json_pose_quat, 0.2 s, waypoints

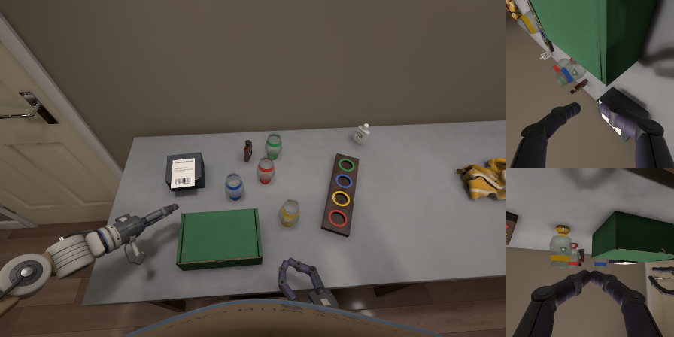R 221 -103 993, 86 25 -44, -28 96 0, 0, tips 0 -6 146, 0 7 147. L 390 205 986, 61 -66 -44, 10 62 -78, 24, tips 0 21 146, 0 -19 146. Base. Head -4 54. Camera 84 -3 1586, 59 -4 -81, -7 -100 0
{"right": {"position": [0.221, -0.103, 0.993], "rotation": [0.522, -0.122, 0.841, 0.075], "gripper": 0.000, "thumb": [0.000, -0.006, 0.146], "index": [0.000, 0.007, 0.147]}, "left": {"position": [0.390, 0.205, 0.986], "rotation": [0.313, -0.100, 0.843, -0.427], "gripper": 0.024, "thumb": [0.000, 0.021, 0.146], "index": [0.000, -0.019, 0.146]}, "base": [0.000, 0.000, 0.000], "head": [-0.068, 0.944]}

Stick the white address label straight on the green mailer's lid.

{"right": {"rotation": [0.523, -0.121, 0.840, 0.075], "thumb": [0.000, -0.003, 0.144], "index": [0.000, 0.002, 0.145]}, "left": {"position": [0.412, 0.212, 0.977], "rotation": [0.286, -0.218, 0.830, -0.426], "gripper": 0.023, "thumb": [0.000, 0.020, 0.146], "index": [0.000, -0.020, 0.147]}}
